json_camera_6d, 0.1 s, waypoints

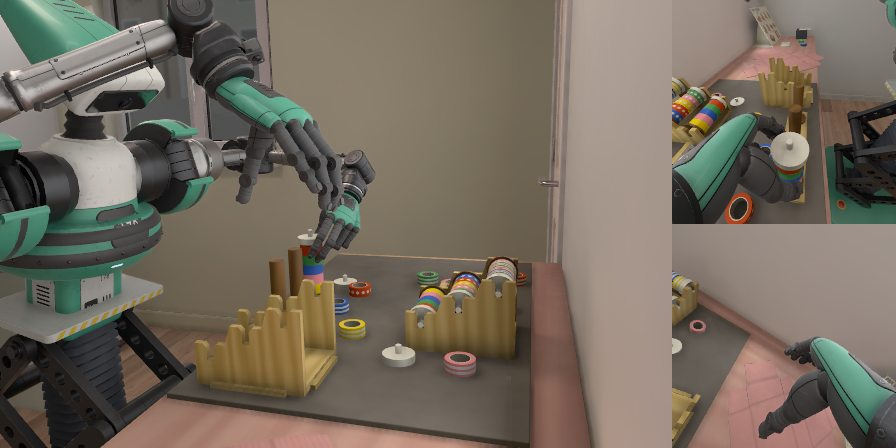R -55 -32 669, 4 98 20, 91 5 -41, 96, tips 15 -12 123, 21 106 124, 4 106 125, -13 107 122, -28 104 102. L -45 53 1200, -51 86 7, -14 -17 98, 64, tips 15 -7 124, 24 -86 125, 6 -86 125, -10 -40 65, -22 -39 58. Base. Camera 1260, -4 -98 -20
{"right": {"position": [-0.055, -0.032, 0.669], "rotation": [0.408, -0.200, 0.891, 0.912, 0.050, -0.407], "gripper": 0.096, "thumb": [0.015, -0.012, 0.123], "index": [0.021, 0.106, 0.124], "middle": [0.004, 0.106, 0.125], "ring": [-0.013, 0.107, 0.122], "little": [-0.028, 0.104, 0.102]}, "left": {"position": [-0.045, 0.053, 1.200], "rotation": [-0.848, -0.488, -0.208, -0.144, -0.165, 0.976], "gripper": 0.064, "thumb": [0.015, -0.007, 0.124], "index": [0.024, -0.086, 0.125], "middle": [0.006, -0.086, 0.125], "ring": [-0.010, -0.040, 0.065], "little": [-0.022, -0.039, 0.058]}, "base": [0.000, 0.000, 0.000]}

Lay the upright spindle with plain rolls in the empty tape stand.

{"right": {"position": [-0.055, -0.032, 0.669], "rotation": [0.408, -0.200, 0.891, 0.912, 0.050, -0.407], "gripper": 0.096, "thumb": [0.015, -0.012, 0.123], "index": [0.021, 0.106, 0.124], "middle": [0.004, 0.106, 0.125], "ring": [-0.013, 0.107, 0.122], "little": [-0.028, 0.104, 0.102]}, "left": {"position": [-0.041, 0.067, 1.204], "rotation": [-0.651, -0.707, -0.277, -0.235, -0.160, 0.959], "gripper": 0.065, "thumb": [0.014, -0.007, 0.124], "index": [0.024, -0.086, 0.125], "middle": [0.006, -0.087, 0.124], "ring": [-0.010, -0.040, 0.066], "little": [-0.021, -0.039, 0.059]}, "base": [0.000, 0.000, 0.000]}
